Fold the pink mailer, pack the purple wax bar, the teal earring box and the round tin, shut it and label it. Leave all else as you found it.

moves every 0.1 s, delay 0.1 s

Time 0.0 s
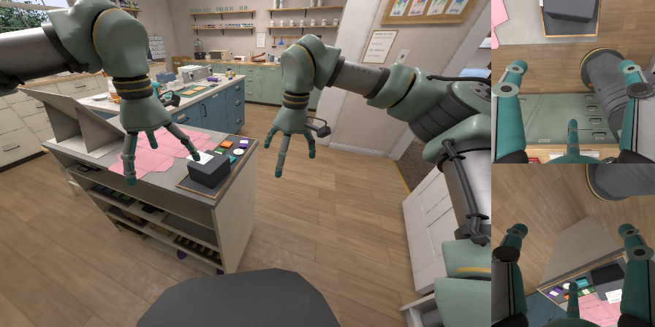C538 R531571348500600500401500489142t500418647i571541647m429541647e591527315 L450560331500600500599500511142t500582647i571459647m429459647e395515289 E494537

R500499499 L500499499
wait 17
R501499494t500501500i499500500m501500500 L500499497500497500500t500499500i499501500m501500500
R504500472501500500500t500509500i492496500m508496500 L499502492500481500500t500491500i492505500m508505500
R509503446502499501500t500512500i490494500m510494500 L499506486500462500500t500488500i490506500m510506500
R514506426t500511500i491494500m509494500 L498509482501447500500t500489500i490505500m510506500
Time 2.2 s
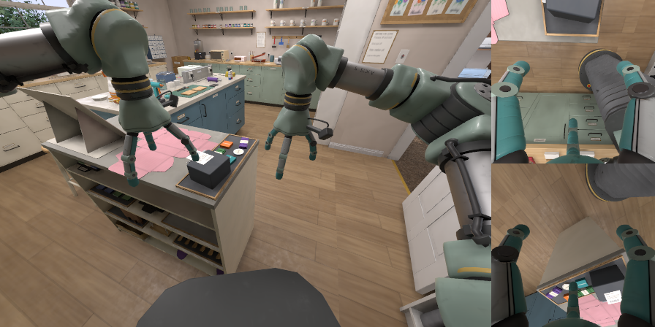C538 R532571344500600500401500489137t500423647i566538647m434538647e593527315 L450560329500600500598500521137t500577647i566462647m434462647e395516288 E494537

R518510417t500508499i491495499m509495499 L499509479501441500500t500492500i490505500m509505500
R521513416499500500500t500506500i491495500m509495500 L498509479501439500500t500494500i490505500m510506500
R522516421498501499500t500505500i491495500m509495500 L498510479500438500500t500495500i490506500m510506500
R517512444t500506500i490494500m510494500 L497511478500437500500t500495500i491506500m510505500
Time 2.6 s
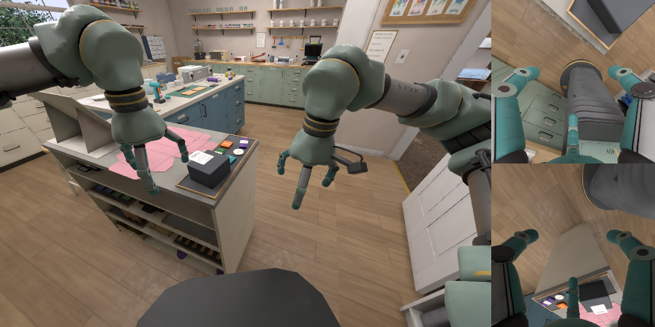C538 R537574319499600502401499488112t500435647i554532647m446532647e604532310 L449564324500600501566499575111t500566647i554468647m446469647e391520288 E494537

R510507468t500507500i490494500m510494500 L497511478500437500500t500493500i490506500m510505500
Rt500508500i490494500m510494500 L497511477500437500500t500492500i490506500m510506500
Rt500508500i490494499m510494499 L497511477500438500500t500492500i490506499m510506499e491522502
Rt500508500i490494495m510494495 L497511476500438499500t500492499i490506494m510506494
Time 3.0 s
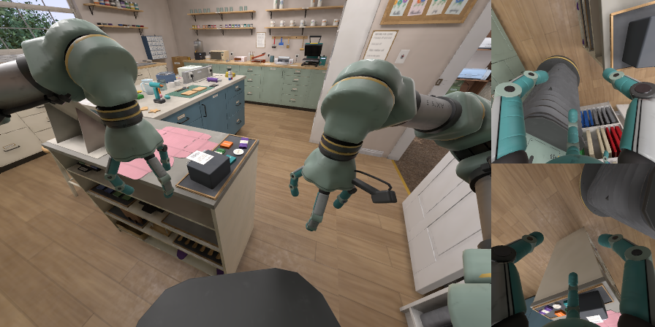C538 R540577308500600501401500489089t500443647i543525647m457525647e608535308 L448568317499600501501499600088t500557647i543475647m457475647e388525288 E494537

Rt500508500i490494491m510494491 L497511476500438499500t500491500i490506490m510506490
Rt500508500i489493487m511493487 L497511475500437499500t500491500i489506487m511506487
Rt500511495i492495490m508495490 L497511475499437500500t500488495i495503493m505503493
Rt500512491i497498494m503498494 L497511475499437500500t500488491i496502495m504502495
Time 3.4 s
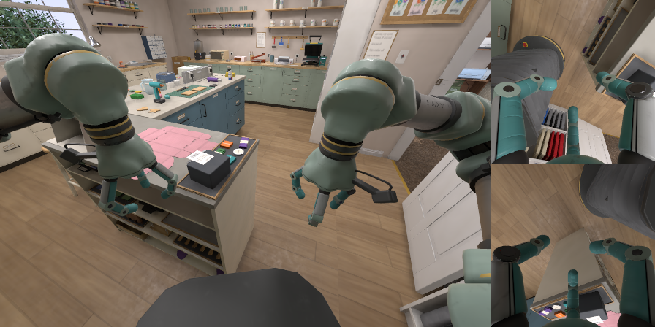C538 R540577308500600500401500489061t500453647i529517636m471517636e608535308 L448571309500600501437499578060t500547647i529483636m471483636e384533288 E494537

Rt500512488i498499498m502499498 L497511475499437500500t500489488i498501498m502501498
Rt500511493i497499499m503499499 L496511474500437500500t500490492
Rt500509499i491495496m509495496 L496510475500441500500t500491499i492505496m508505496
Rt500499501i499500500m501500500 L497507481500457500500t500501501i499500500m501501500
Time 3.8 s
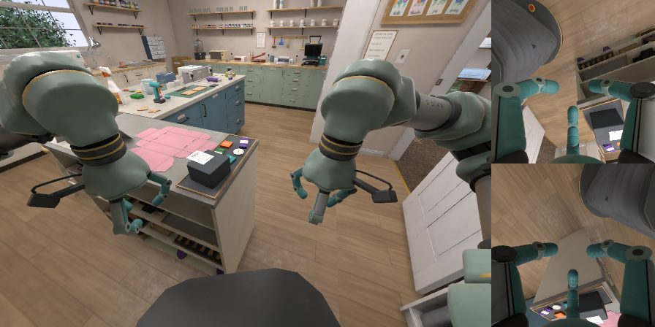C538 R540577308500600500401500489045t500468635i526515632m474515632e608535308 L446575301500600500402500519046t500532635i527485633m473484633e383540288 E494537

Rt500499497i502501501m498501501 Lt500500497
Rt500500496i504502502m496502502 Lt500500497i501499501m499499501
Rt500504498i495497498m505497498 Lt500495497i493504496m507504496
Rt500499500i501501500m499501500 L501499499500499500500t500501500i501500500m499499500
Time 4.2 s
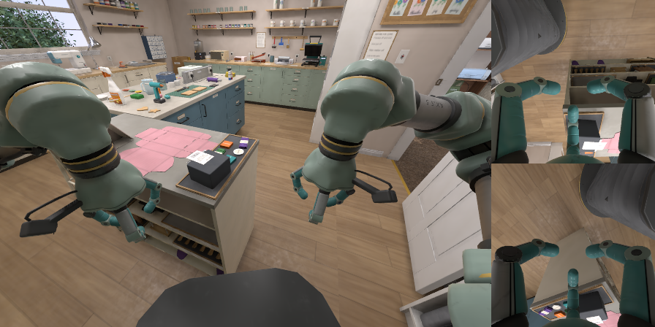C538 R540577308500600500401500489043t500469633i525514632m475514632e608535308 L446577298500600500401500490042t500531633i525485632m475486632e382544289 E494537

Rt500500499 Lt500500499
hold
Ri502501501m498501501
L500499499
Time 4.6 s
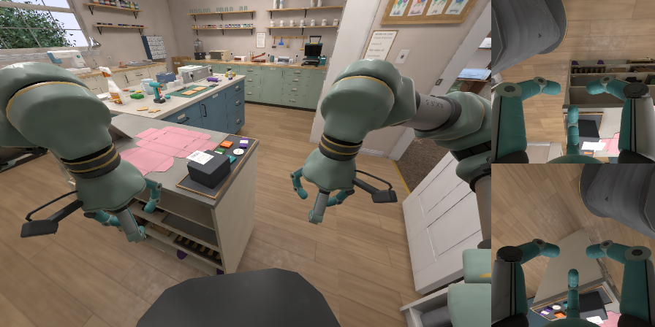C538 R540577308500600500401500489044t500470632i526515632m474515632e608535308 L446577298500600500401500489043t500530632i525485632m475485632e382544289 E494537

hold
R500498498 L500498498
hold
hold
R500498498
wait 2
B500499502
B502495508
B504488518
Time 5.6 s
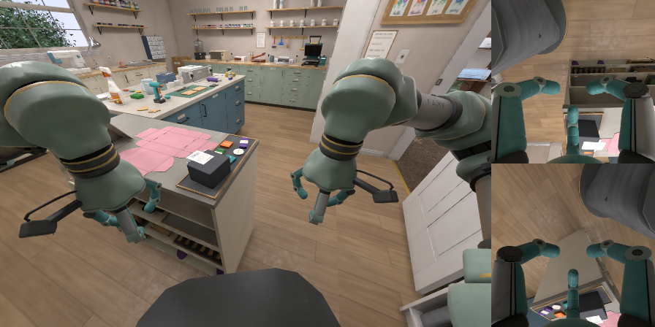C538 R540577308500600500401500489044t500470632i526515633m474515633e608535308 L446577298500600500401500489043t500530632i526485632m474485632e382544289 E494537

B507482528
B509476537
B511470545
B513465553
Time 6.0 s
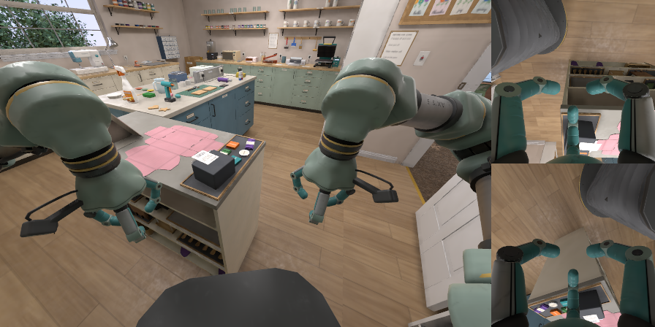C538 R541576308500600501401500489044t500470632i526515633m474515633e609535309 L446577298500600500401500489043t500530632i526485632m474485632e383544289 E494537

B516461560
B518458567
B519454573
B520451577
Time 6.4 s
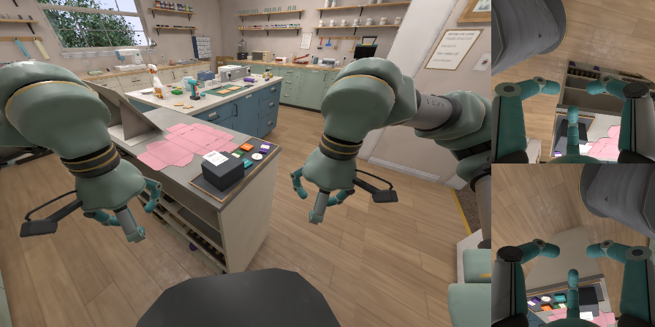C538 R540576308500600501401500489044t500470632i526515633m474515633e608535309 L446577298500600500401500489043t500530632i526485632m474485632e382544289 E494537

B521449580
B522448582
B523447583
B523447583
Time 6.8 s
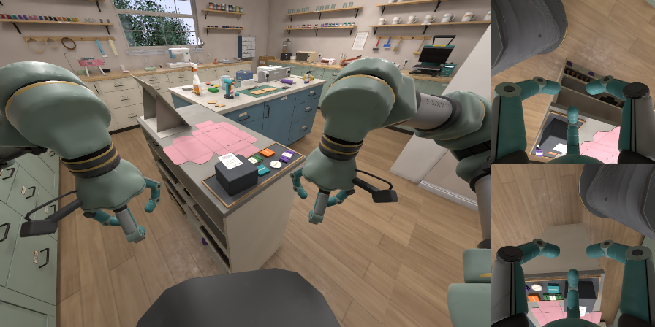C538 R540577308500600500401500489044t500470632i526515633m474515633e608535309 L446577298500600500401500489043t500530632i526485632m474485632e382544289 E494537

B522448582
B521449580
B520451577
B519454572
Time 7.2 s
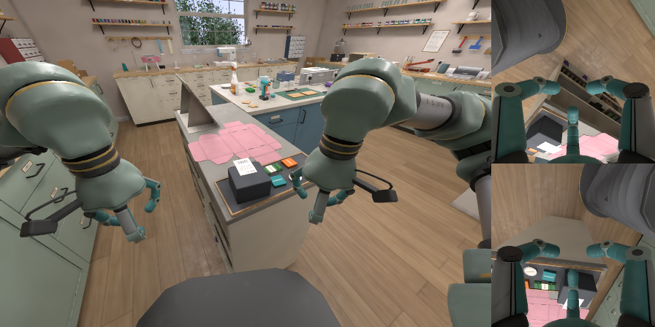C538 R540577308500600500401500489044t500470632i526515633m474515633e608535308 L446577298500600500401500489043t500530632i526485632m474485632e382544289 E494537

B517458566
B515462559
B513467552
B511471544
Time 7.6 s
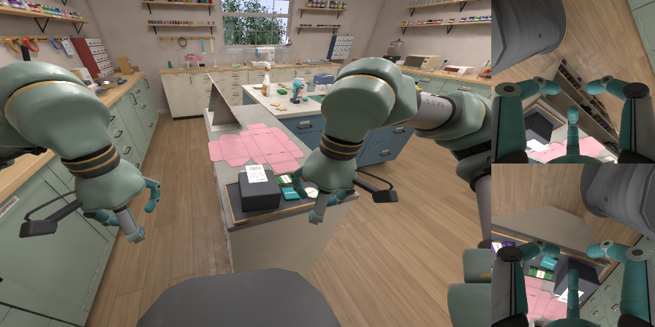C538 R540577308500600500401500489044t500470632i526515633m474515633e607535308 L446577298500600500401500489043t500530632i526485632m474485632e381544288 E494537

B509477536
B507483527
B504489517
B501495508
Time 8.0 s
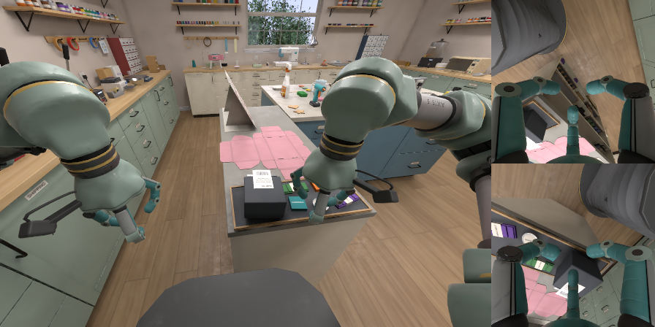C538 R540577308500600500401500489044t500470632i526515633m474515633e607535308 L446577298499600500401499489043t500530632i526485632m474485632e381544288 E494537

B500495503
B499489503
B497480506
B496471509
